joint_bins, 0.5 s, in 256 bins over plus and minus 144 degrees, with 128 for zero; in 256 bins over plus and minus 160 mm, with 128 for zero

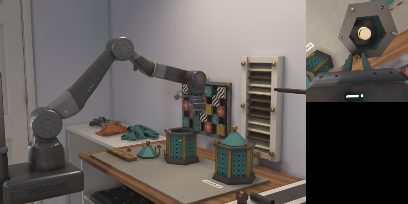R joints 7 55 49 0 76 -161, 707 -149 992, 0 0 -100, 44 90 0, 27. Torso joints 484. Base. Camera -364 -1486 1325, 53 84 -12, 85 -53 -1

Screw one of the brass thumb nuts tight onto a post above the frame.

128 128 128 128 128 128 0 128 128 128 128
